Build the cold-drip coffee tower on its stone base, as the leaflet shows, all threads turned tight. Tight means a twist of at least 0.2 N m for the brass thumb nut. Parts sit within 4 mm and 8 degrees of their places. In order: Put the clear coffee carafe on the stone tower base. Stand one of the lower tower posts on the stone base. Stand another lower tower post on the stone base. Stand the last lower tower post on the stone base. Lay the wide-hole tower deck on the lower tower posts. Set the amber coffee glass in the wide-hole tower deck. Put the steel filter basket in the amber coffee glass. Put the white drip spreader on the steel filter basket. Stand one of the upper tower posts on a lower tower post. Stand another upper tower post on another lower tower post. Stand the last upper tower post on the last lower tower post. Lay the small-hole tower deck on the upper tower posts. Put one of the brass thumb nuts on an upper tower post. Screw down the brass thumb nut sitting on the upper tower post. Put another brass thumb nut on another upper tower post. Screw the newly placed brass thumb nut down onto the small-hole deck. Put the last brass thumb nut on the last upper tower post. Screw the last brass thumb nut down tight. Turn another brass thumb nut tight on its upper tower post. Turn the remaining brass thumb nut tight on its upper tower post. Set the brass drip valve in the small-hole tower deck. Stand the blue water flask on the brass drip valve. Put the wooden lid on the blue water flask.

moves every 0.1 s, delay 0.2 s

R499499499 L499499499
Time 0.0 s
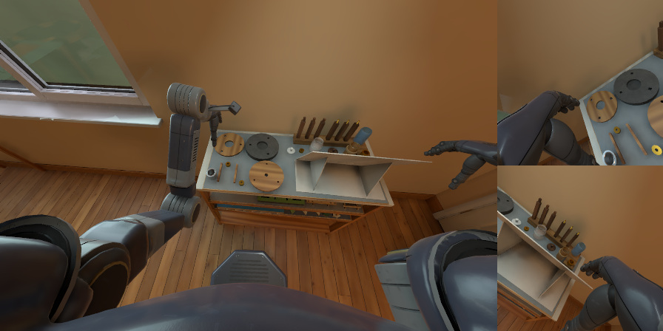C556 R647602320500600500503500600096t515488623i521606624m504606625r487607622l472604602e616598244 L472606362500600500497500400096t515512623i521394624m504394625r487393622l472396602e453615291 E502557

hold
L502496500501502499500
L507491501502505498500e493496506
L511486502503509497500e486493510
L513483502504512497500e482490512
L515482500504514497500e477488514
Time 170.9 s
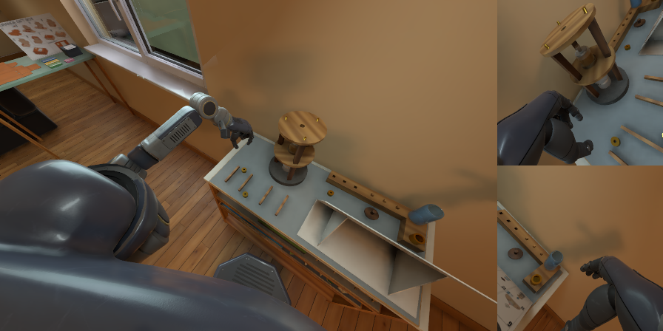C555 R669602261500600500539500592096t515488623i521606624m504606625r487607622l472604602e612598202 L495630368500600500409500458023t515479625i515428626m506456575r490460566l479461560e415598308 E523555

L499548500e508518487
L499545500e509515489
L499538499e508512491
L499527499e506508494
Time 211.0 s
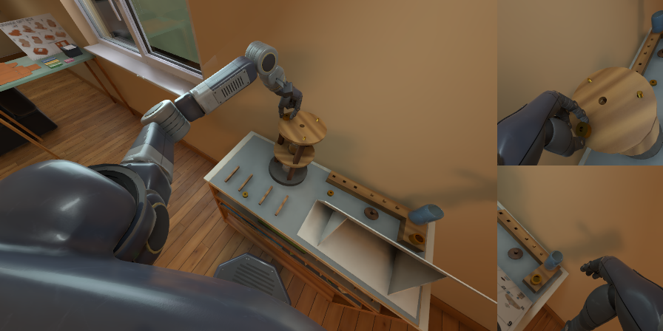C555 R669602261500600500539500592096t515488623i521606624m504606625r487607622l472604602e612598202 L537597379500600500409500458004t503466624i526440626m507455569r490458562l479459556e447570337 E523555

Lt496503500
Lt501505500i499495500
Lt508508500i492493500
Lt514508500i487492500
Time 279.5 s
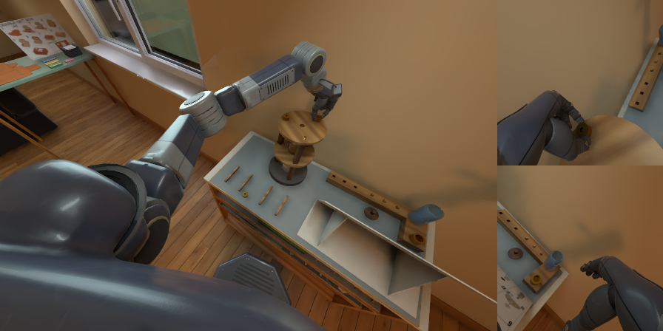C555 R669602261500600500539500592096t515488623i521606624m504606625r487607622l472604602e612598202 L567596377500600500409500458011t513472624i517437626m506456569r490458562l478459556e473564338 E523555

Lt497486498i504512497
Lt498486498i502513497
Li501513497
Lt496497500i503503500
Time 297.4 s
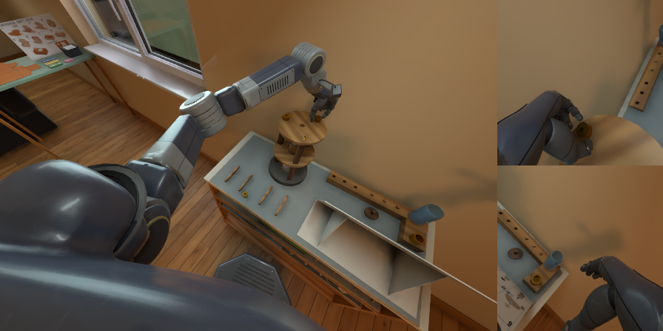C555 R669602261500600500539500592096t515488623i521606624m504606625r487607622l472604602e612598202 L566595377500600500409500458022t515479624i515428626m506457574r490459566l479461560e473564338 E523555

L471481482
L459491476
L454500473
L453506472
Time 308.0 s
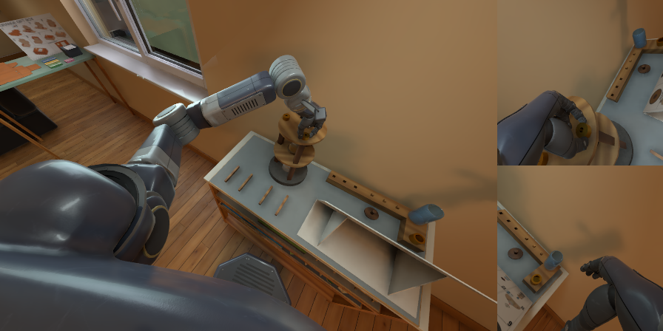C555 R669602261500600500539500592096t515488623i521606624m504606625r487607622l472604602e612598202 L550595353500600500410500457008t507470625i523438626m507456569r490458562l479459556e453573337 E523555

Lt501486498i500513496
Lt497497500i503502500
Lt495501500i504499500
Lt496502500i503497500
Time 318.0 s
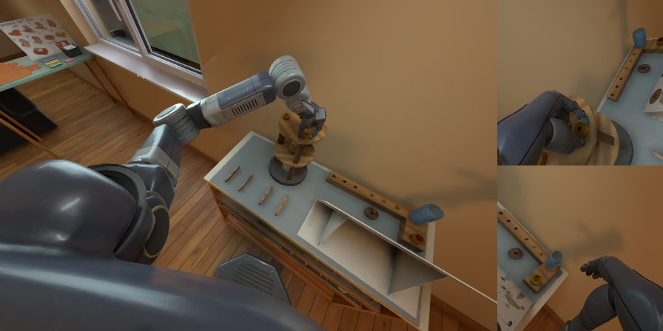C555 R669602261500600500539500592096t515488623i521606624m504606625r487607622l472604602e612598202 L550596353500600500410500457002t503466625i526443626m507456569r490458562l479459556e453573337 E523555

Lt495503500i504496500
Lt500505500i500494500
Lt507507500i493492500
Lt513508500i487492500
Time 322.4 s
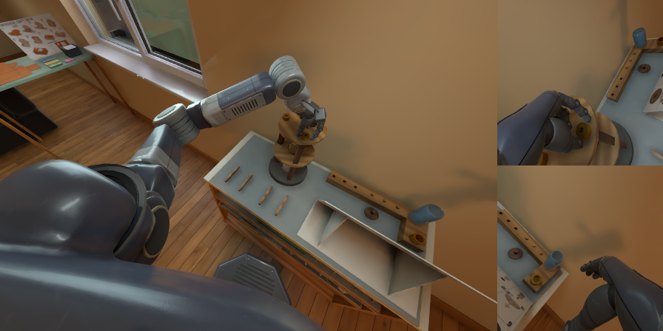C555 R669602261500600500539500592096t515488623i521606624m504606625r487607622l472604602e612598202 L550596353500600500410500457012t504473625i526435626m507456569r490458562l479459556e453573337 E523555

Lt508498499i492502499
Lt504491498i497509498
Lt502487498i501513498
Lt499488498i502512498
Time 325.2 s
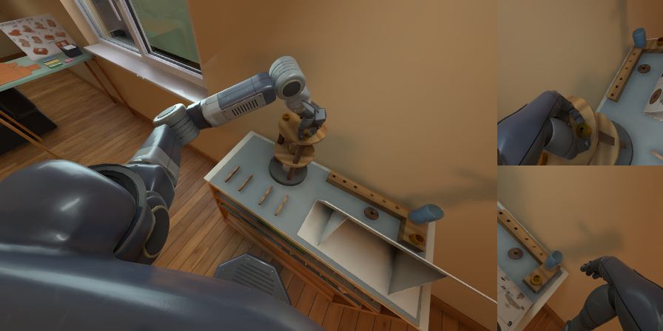C555 R669602261500600500539500592096t515488623i521606624m504606625r487607622l472604602e612598202 L550596353500600500410500457012t511472625i518437626m507456569r490458562l479459556e453573337 E523555

Lt498485498i504513497
Lt499485498i503513497
Lt501485498i501513497
hold
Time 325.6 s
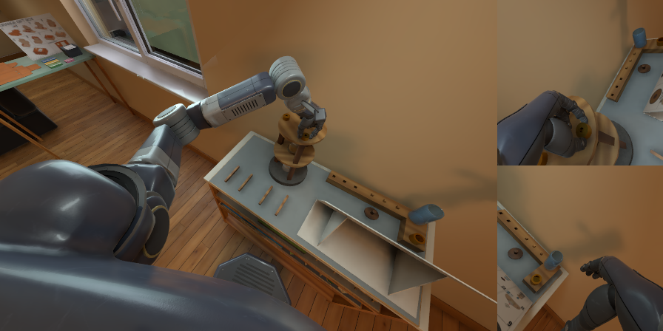C555 R669602261500600500539500592096t515488623i521606624m504606625r487607622l472604602e612598202 L550596353500600500410500457005t503468624i526441626m507456569r490458562l479459556e453573337 E523555

Lt497499500i503500500
Lt496502500i504497500
Lt497504500i502496500
Lt503506500i497494500
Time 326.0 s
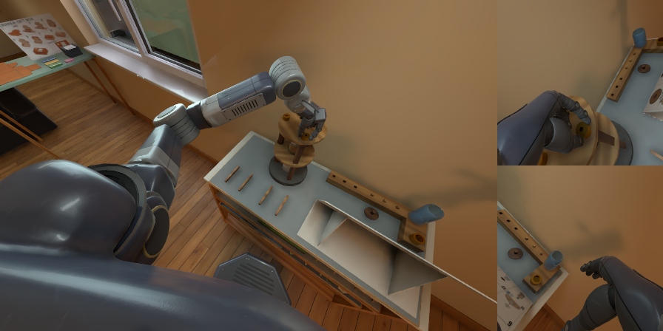C555 R669602261500600500539500592096t515488623i521606624m504606625r487607622l472604602e612598202 L550596353500600500410500457004t499467624i531441626m507456569r490458562l479459556e453573337 E523555

Lt510508500i490493500
Lt514507500i486493500
Lt512503500i488497500
Lt508497499i494503499
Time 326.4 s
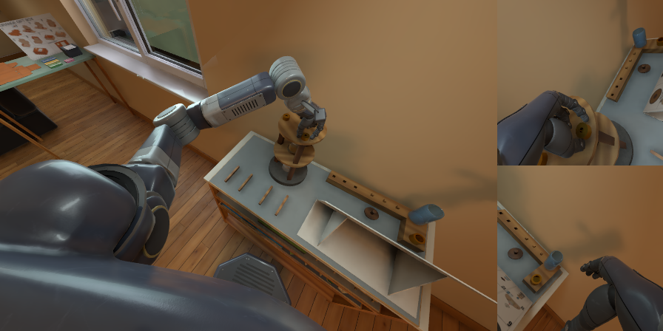C555 R669602261500600500539500592096t515488623i521606624m504606625r487607622l472604602e612598202 L550596353500600500410500457015t507474625i522434626m507456569r490458562l479459556e453573337 E523555

Lt504491498i499510498
Lt502487498i501513497
Lt499489498
Lt498489498i502511497
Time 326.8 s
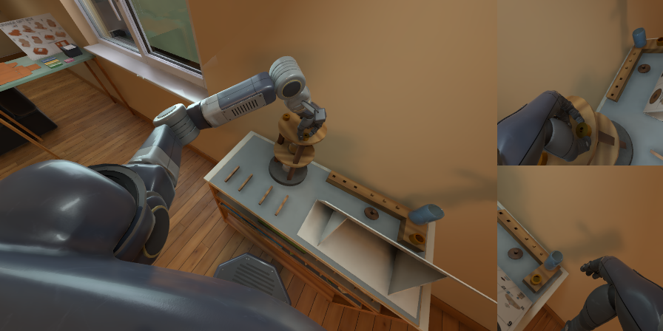C555 R669602261500600500539500592096t515488623i521606624m504606625r487607622l472604602e612598202 L550596353500600500410500457011t515472624i516437625m507456569r490458562l479459556e453573337 E523555

Lt497489498i503511497
Lt497488498i505512497
Lt497487498i505512497
Lt497486498i504513497
Lt498486498i503513497
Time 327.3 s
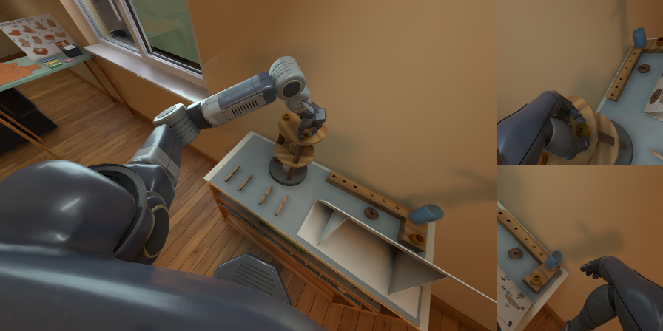C555 R669602261500600500539500592096t515488623i521606624m504606625r487607622l472604602e612598202 L550596353500600500410500457010t510471625i519437626m507456569r490458562l479459556e453573337 E523555

Lt499486498i501513497
Lt501486498i500513496
Lt497498500i503502500
Lt496501500i504499500
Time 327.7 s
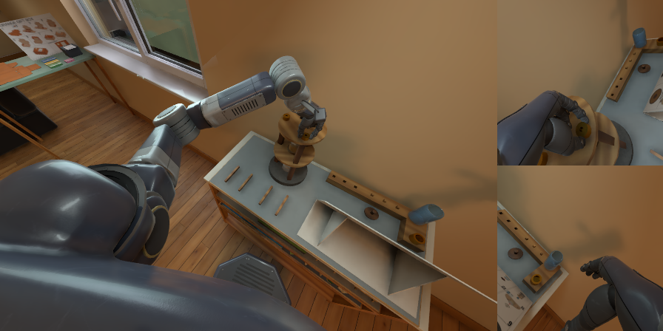C555 R669602261500600500539500592096t515488623i521606624m504606625r487607622l472604602e612598202 L550596353500600500410500457004t503467625i526441626m507456569r490458562l479459556e453573337 E523555

Lt496502500i503497500
Lt501504500i500495500
Lt507507500i493493500
Lt513508500i487493500
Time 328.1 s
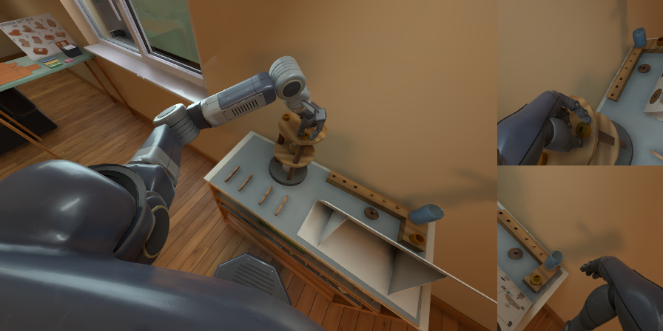C555 R669602261500600500539500592096t515488623i521606624m504606625r487607622l472604602e612598202 L550596353500600500410500457006t498468625i531440626m507456569r490458562l479459556e453573337 E523555

Lt514506500i487495500
Lt510500499i492500499
Lt505493498i497507498
Lt502488498i500512498
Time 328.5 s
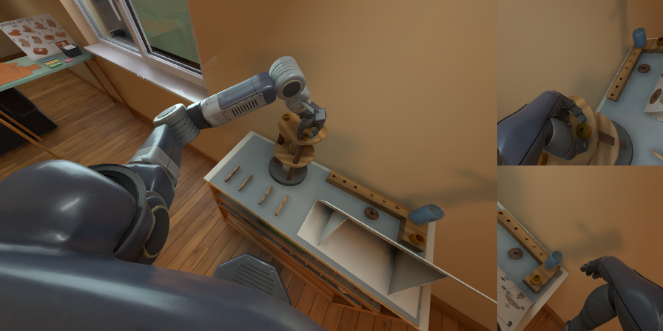C555 R669602261500600500539500592096t515488623i521606624m504606625r487607622l472604602e612598202 L550596353500600500410500457016t512475625i517433626m507456569r490458562l479459556e453573337 E523555

Lt499488498i501512498
hold
Lt498489498i503511497
Lt497488498i504511497
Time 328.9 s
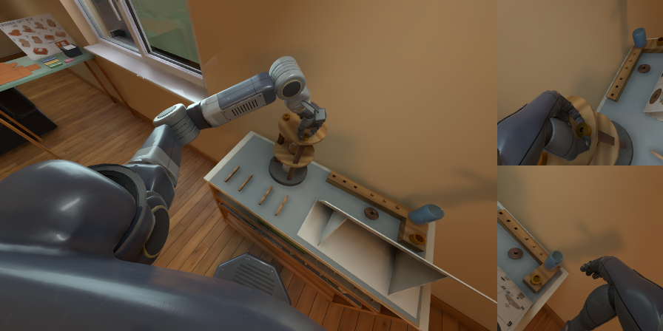C555 R669602261500600500539500592096t515488623i521606624m504606625r487607622l472604602e612598202 L550596353500600500410500457011t514472624i516437626m507456569r490458562l479459556e453573337 E523555

Lt496488498i504512497
Lt496487498i504512497
Lt497486498i503513497
Lt499485498i503513497
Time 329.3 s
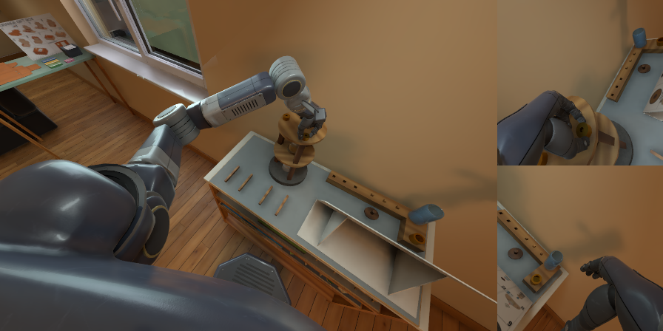C555 R669602261500600500539500592096t515488623i521606624m504606625r487607622l472604602e612598202 L550596353500600500410500457010t509471625i520437626m507456569r490458562l479459556e453573337 E523555

Lt500485498i501513497
Lt497496499i504503499
Lt496499499i504500499
Lt496501500i504498500
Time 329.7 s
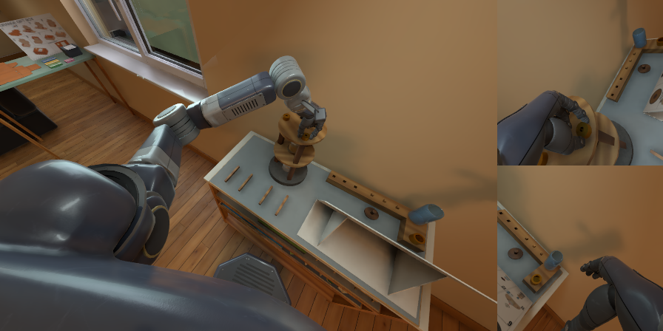C555 R669602261500600500539500592096t515488623i521606624m504606625r487607622l472604602e612598202 L550596353500600500410500457004t502467625i527441626m507456569r490458562l479459556e453573337 E523555

Lt498503500i501497500
Lt505506500i496494500
Lt512508500i489493500
L498500499t515507500i486493500
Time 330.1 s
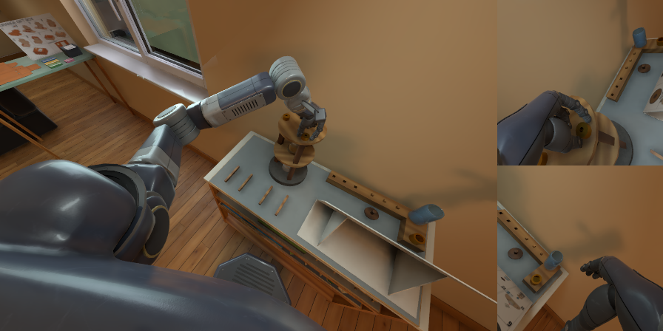C555 R669602261500600500539500592096t515488623i521606624m504606625r487607622l472604602e612598202 L550596353500600500410500457008t499469624i530438626m507456569r490458562l479459556e453573337 E523555

Lt511503500i489498500
Lt506496499i495505499
Lt503489498i500511498
Lt502487498i501513498
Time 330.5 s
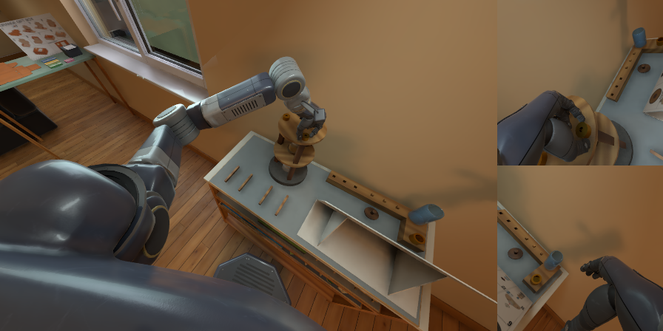C555 R669602261500600500539500592096t515488623i521606624m504606625r487607622l472604602e612598202 L550596353500600500410500457015t514475624i516434626m507456569r490458562l479459556e453573337 E523555

Lt499489498i502511497
Lt498489498i502511497
Lt497489498i503511497
Lt497488498i504511497
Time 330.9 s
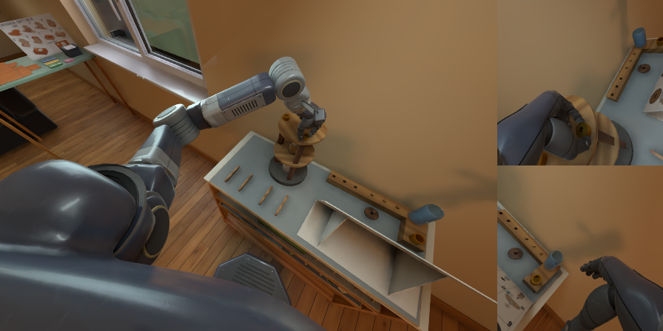C555 R669602261500600500539500592096t515488623i521606624m504606625r487607622l472604602e612598202 L550596353500600500410500457011t514472625i516437626m507456569r490458562l479459556e453573337 E523555

Lt496487498i504512497
Lt497486498i504513497
Lt498485498i503513497
Lt499485498i501514497
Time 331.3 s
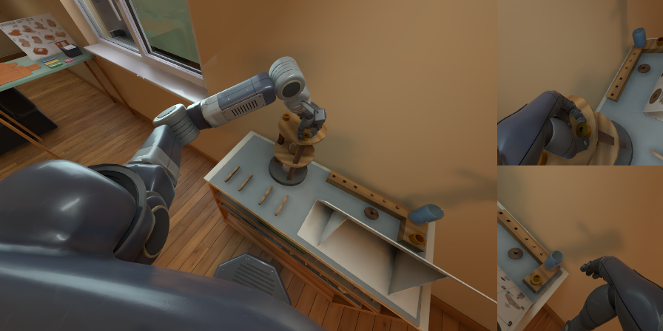C555 R669602261500600500539500592096t515488623i521606624m504606625r487607622l472604602e612598202 L550596353500600500410500457010t508471625i521438626m507456569r490458562l479459556e453573337 E523555

Li499513496
Lt497498499i503502499
L499500500t496501499i505499499
Lt497502500i504497500
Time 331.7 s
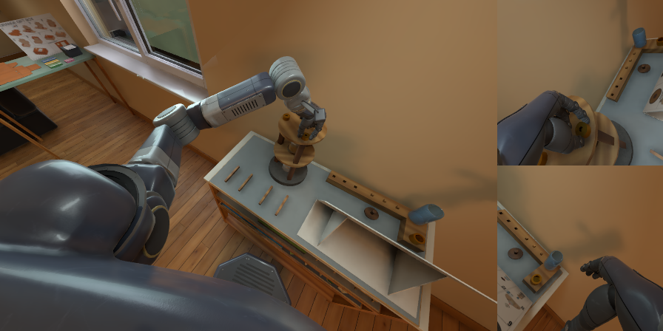C555 R669602261500600500539500592096t515488623i521606624m504606625r487607622l472604602e612598202 L550596353500600500410500457003t501466625i527442626m507456569r490458562l479459556e453573337 E523555

Lt502505500i499494500
Lt509507500i492492500
Lt514508500i486493500
Lt513504500i487497500
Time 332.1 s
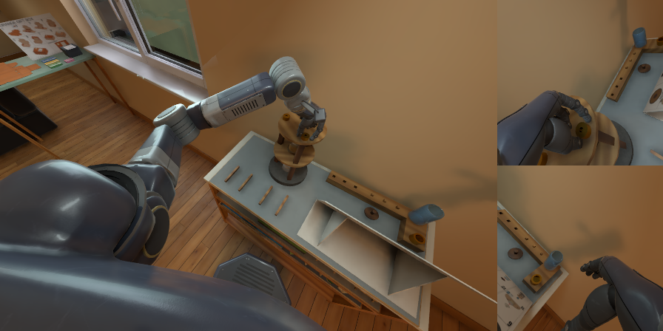C555 R669602261500600500539500592096t515488623i521606624m504606625r487607622l472604602e612598202 L550596353500600500410500457008t500470624i530438626m507456569r490458562l479459556e453573337 E523555

Lt508499500i492502500
Lt504492499i498509499
Lt502487498i501512498
Lt499488498i502512497
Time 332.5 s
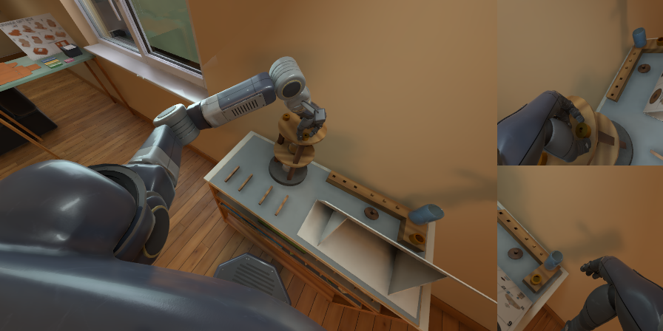C555 R669602261500600500539500592096t515488623i521606624m504606625r487607622l472604602e612598202 L550596353500600500410500457015t514474624i515434626m507456569r490458562l479459556e453573337 E523555

hold
Lt498489498i503512497
Lt497488497i504512496
Lt496487497i504512496
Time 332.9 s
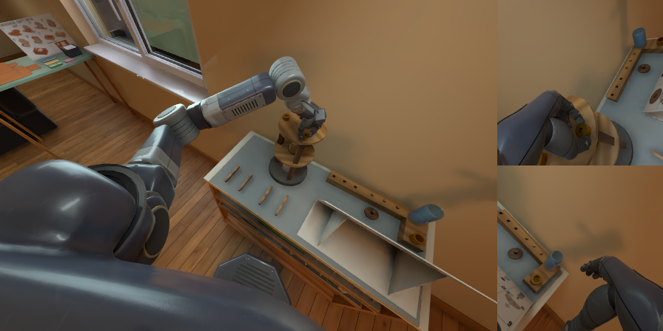C555 R669602261500600500539500592096t515488623i521606624m504606625r487607622l472604602e612598202 L550596353500600500410500457011t514472625i516436626m507456569r490458562l479459556e453573337 E523555

Lt497486498i504513497
Lt498485498i503513497
Lt499485498i502513497
Li500512497
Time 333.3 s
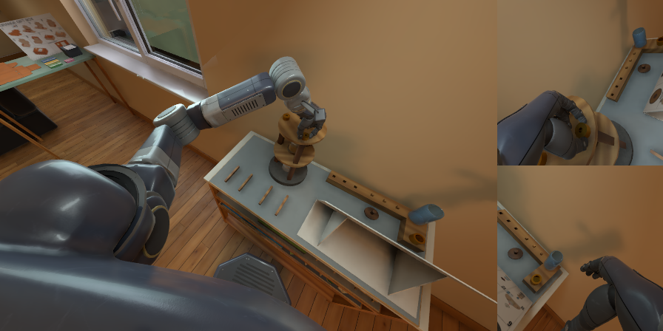C555 R669602261500600500539500592096t515488623i521606624m504606625r487607622l472604602e612598202 L550596353500600500410500457007t506470625i524440626m507456569r490458562l479459556e453573337 E523555

Lt497497500i503502500
Lt495501500i504499500
Lt495502500i504497500
Lt499504500i501495500
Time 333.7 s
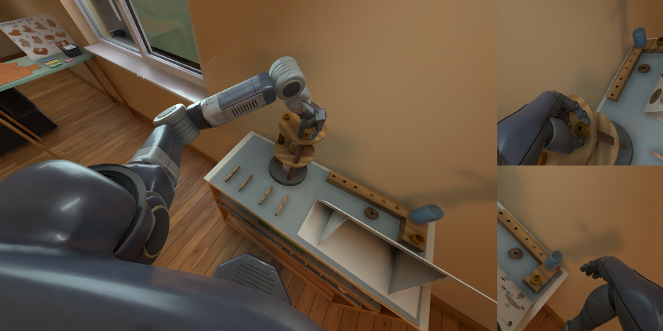C555 R669602261500600500539500592096t515488623i521606624m504606625r487607622l472604602e612598202 L550596353500600500410500457003t502467625i528443626m507456569r490458562l479459556e453573337 E523555

Lt506506500i495493500
Lt512507500i488492500
Lt514506500i486494500
Lt510501499i490499499
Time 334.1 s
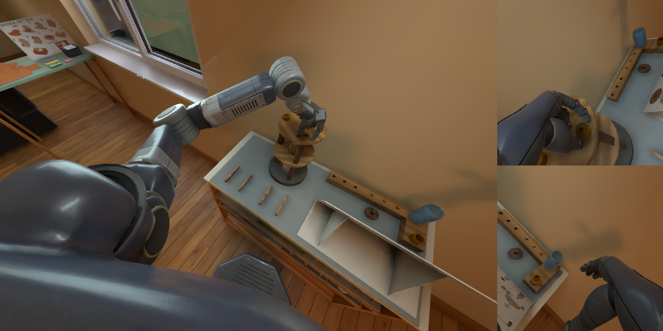C555 R669602261500600500539500592096t515488623i521606624m504606625r487607622l472604602e612598202 L550596353500600500410500457012t504473625i525435626m507456569r490458562l479459556e453573337 E523555

Lt506495499i496506499
Lt503489498i500512498
Lt502487498i501513498
Lt499488498
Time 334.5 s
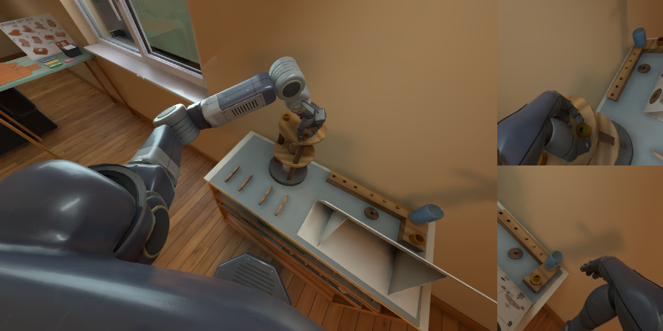C555 R669602261500600500539500592096t515488623i521606624m504606625r487607622l472604602e612598202 L550596353500600500410500457014t514474624i516435625m507456569r490458562l479459556e453573337 E523555

Lt498488498i503512497
Lt497487497
Lt497487497i505512496
Lt497486497i505513496
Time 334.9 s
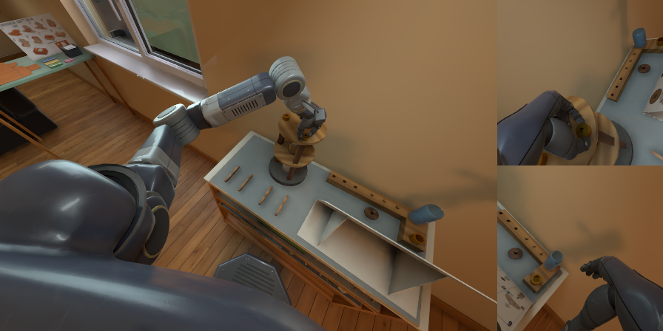C555 R669602261500600500539500592096t515488623i521606624m504606625r487607622l472604602e612598202 L550596353500600500410500457012t512473625i517436626m507456569r490458562l479459556e453573337 E523555

Lt497485498i504513497
Lt499484498i503513497
Li501513497
Lt502486498
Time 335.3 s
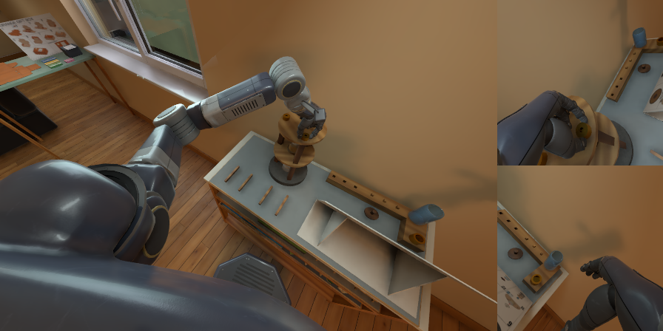C555 R669602261500600500539500592096t515488623i521606624m504606625r487607622l472604602e612598202 L550596353500600500410500457005t503468624i526440626m507456569r490458562l479459556e453573337 E523555

Lt497499500i503501500
Lt496502500i504498500
Lt498504500i502496500
Lt503506500i497494500
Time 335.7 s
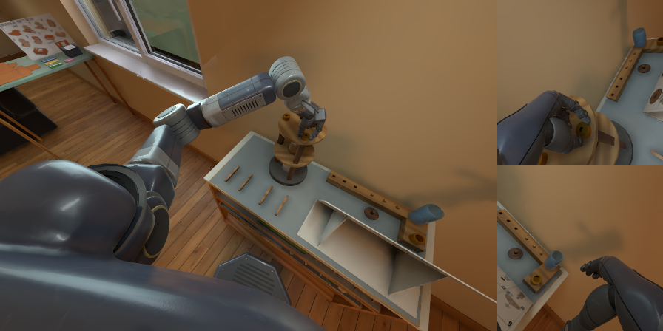C555 R669602261500600500539500592096t515488623i521606624m504606625r487607622l472604602e612598202 L550596353500600500410500457003t499467624i530442626m507456569r490458562l479459556e453573337 E523555

Lt510508500i490492500
Lt514507500i486493500
Lt513503500i489497500
Lt508497499i494504499
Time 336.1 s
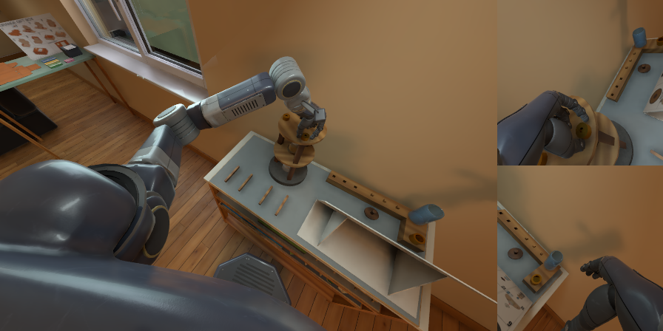C555 R669602261500600500539500592096t515488623i521606624m504606625r487607622l472604602e612598202 L550596353500600500410500457015t507474624i522433626m507456569r490458562l479459556e453573337 E523555

Lt504491499i499510498
Lt501487498i500513497
Lt498489498i501512497
Li502511498
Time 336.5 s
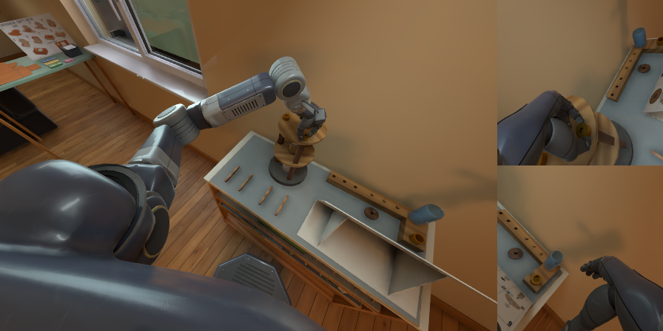C555 R669602261500600500539500592096t515488623i521606624m504606625r487607622l472604602e612598202 L550596353500600500410500457011t515472624i515436625m507456569r490458562l479459556e453573337 E523555

Lt497489497i504511497
Lt497488498i505512497
Lt497487498i505512497
Lt497486498i504512497
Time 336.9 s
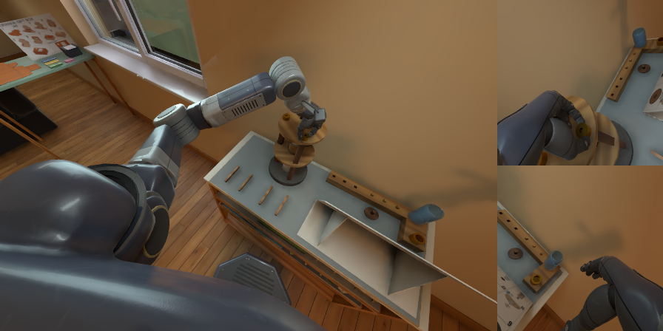C555 R669602261500600500539500592096t515488623i521606624m504606625r487607622l472604602e612598202 L550596353500600500410500457010t510471624i520437626m507456569r490458562l479459556e453573337 E523555

Lt498486498i503513497
Lt499486498i501513497
Lt501486498
Lt497498500i503502500
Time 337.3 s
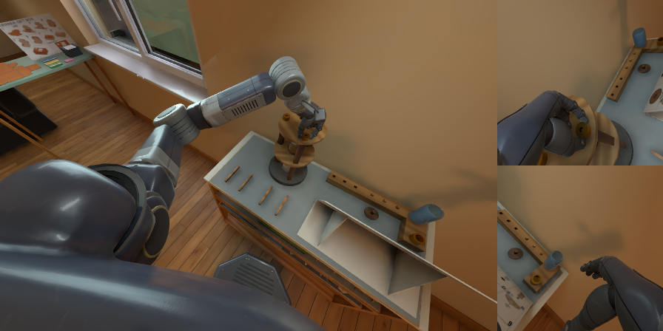C555 R669602261500600500539500592096t515488623i521606624m504606625r487607622l472604602e612598202 L550596353500600500410500457005t503468625i526441626m507456569r490458562l479459556e453573337 E523555

Lt496501500i505499500
Lt496502500i504498499
Lt500504500i499495500
L498500499t508507500i493492500
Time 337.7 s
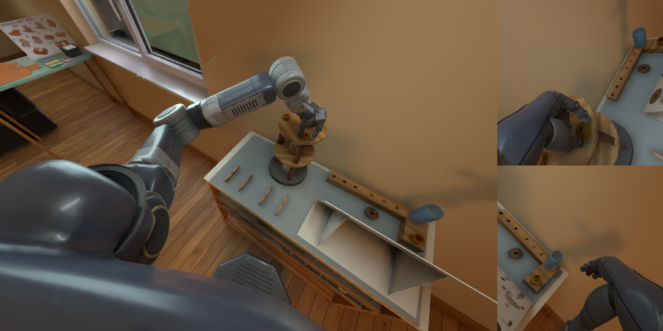C555 R669602261500600500539500592096t515488623i521606624m504606625r487607622l472604602e612598202 L550596353500600500410500457004t499468624i531441626m507456569r490458562l479459556e453573337 E523555

Lt513508500i487492500
Lt514506500i487495500
Lt509500499i491501499
Lt505493499i497508499
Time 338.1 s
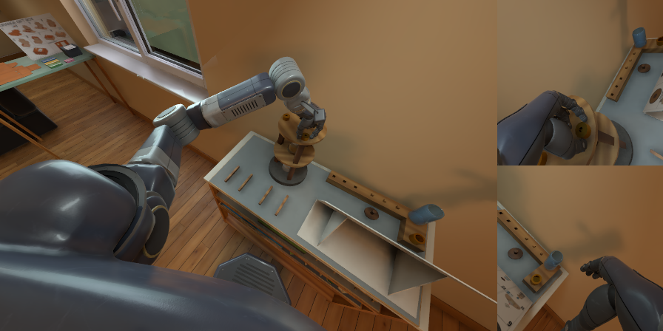C555 R669602261500600500539500592096t515488623i521606624m504606625r487607622l472604602e612598202 L550596353500600500410500457016t510475625i519433626m507456569r490458562l479459556e453573337 E523555

Lt502488498i500512498
Lt499488498i502512498
Li502511497
Lt498489498i503511497
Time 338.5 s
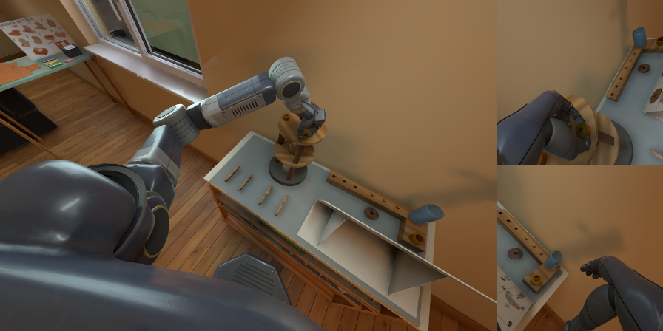C555 R669602261500600500539500592096t515488623i521606624m504606625r487607622l472604602e612598202 L550596353500600500410500457011t514472624i515436626m507456569r490458562l479459556e453573337 E523555

Lt497489498i503511497
Lt496488498i504512497
Lt496487498i504512497
Lt497486498i504513497
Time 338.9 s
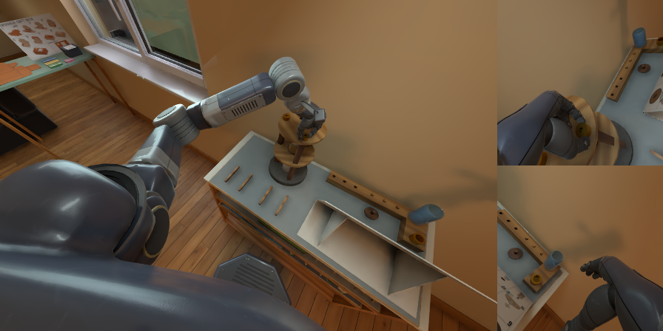C555 R669602261500600500539500592096t515488623i521606624m504606625r487607622l472604602e612598202 L550596353500600500410500457010t510471625i519437626m507456569r490458562l479459556e453573337 E523555

Lt499485498i503513497
Li501513497
Lt497496499i503503499
Lt496499499i504500499
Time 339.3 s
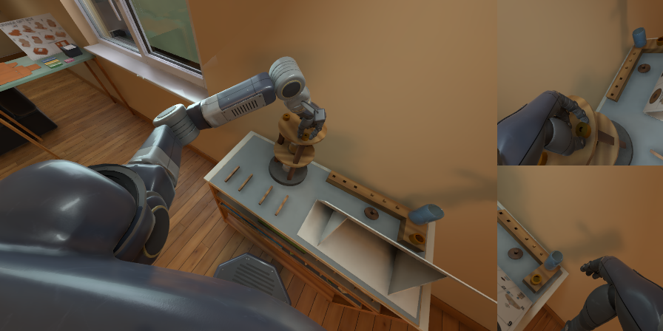C555 R669602261500600500539500592096t515488623i521606624m504606625r487607622l472604602e612598202 L550596353500600500410500457004t503467625i527441626m507456569r490458562l479459556e453573337 E523555

Lt495501500i504498499
Lt498503500i501497500
Lt505506500i496494500
Lt512508500i489492500
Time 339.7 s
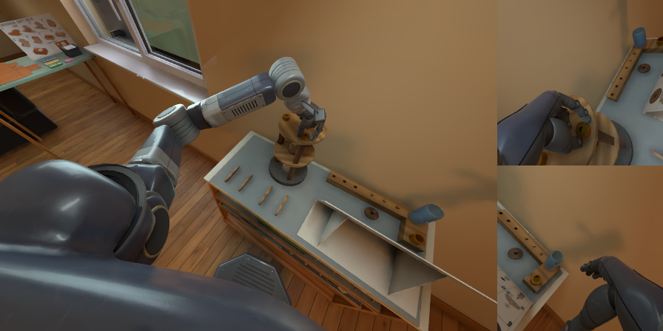C555 R669602261500600500539500592096t515488623i521606624m504606625r487607622l472604602e612598202 L550596353500600500410500457006t498468624i531440625m507456569r490458562l479459556e453573337 E523555

Lt515507500i487493500
Lt511503500i489498500
Lt506496499i494505499
Lt503489498i499511498
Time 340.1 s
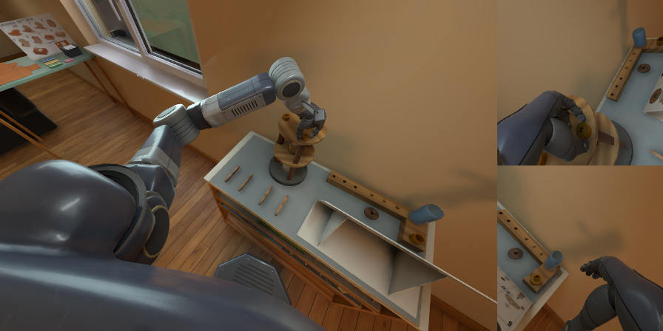C555 R669602261500600500539500592096t515488623i521606624m504606625r487607622l472604602e612598202 L550596353500600500410500457017t513476625i517432626m507456569r490458562l479459556e453573337 E523555

Lt502487498i501513498
Lt499489498i502511498
Lt498489498
Lt497489498i503511497
